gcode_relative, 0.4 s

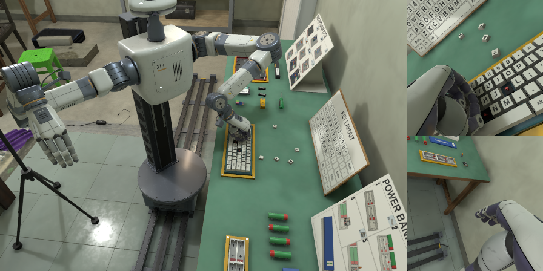R 382 -522 310, 0 0 -100, 100 0 0, 96, tips 15 -12 123, 21 106 124, 4 106 125, -13 107 122, -28 104 102. L 481 103 22, 1 0 -100, -70 -72 0, 0, tips 17 -40 105, 19 -50 106, 7 -44 66, -10 -40 58, -21 -40 53. Camera 1094 -559 896, -58 44 -68, 62 78 -2

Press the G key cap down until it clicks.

T1 G91 G1 X0.1 Y0.1 Z0.0
T2 G91 G1 X10.8 Y1.4 Z26.9 A0.1 B0.2 C6.6 S10.1
T2 M100 (thumb) -2.9 31.3 14.4
T2 M100 (index) -5.8 -33.6 13.6
T2 M100 (middle) -0.4 -0.1 6.2
T2 M100 (ring) 0.1 1.3 6.4
T2 M100 (little) -0.7 0.9 3.0
